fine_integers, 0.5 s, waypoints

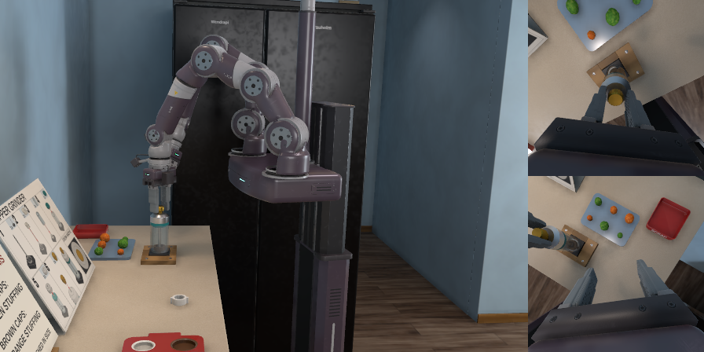R 360 -241 1077, 36 21 -91, 50 -87 0, 72. L 377 -51 1038, 0 0 -100, -80 -59 0, 34. Base. Camera 608 1653 1456, -31 -93 -18, -95 31 4
36024,-24079,107750,-28657,-7668,-6260,7200,37666,-5129,103826,-28041,14151,89,3450,0,0,0

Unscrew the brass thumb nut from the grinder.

36027,-24102,107758,-28666,-7471,-6153,7200,37732,-5095,103786,-25739,17950,73,3450,65,-2,0
